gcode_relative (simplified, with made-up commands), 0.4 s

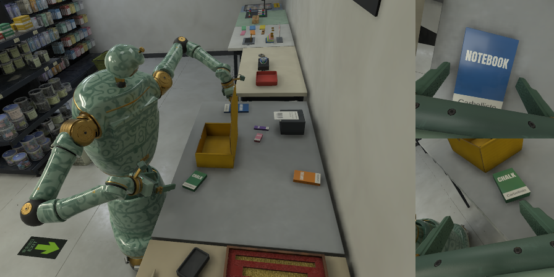R 430 -157 60, 11 85 -51, 99 -12 1, 110. L 378 555 31, 27 12 -95, 43 -90 1, 110. Base. Camera 1075 -704 805, -49 66 -57, 84 54 -9

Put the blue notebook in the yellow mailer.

T2 G91 G1 X1.4 Y0.6 Z-13.4 A0.0 B-0.2 C0.0 S110.0
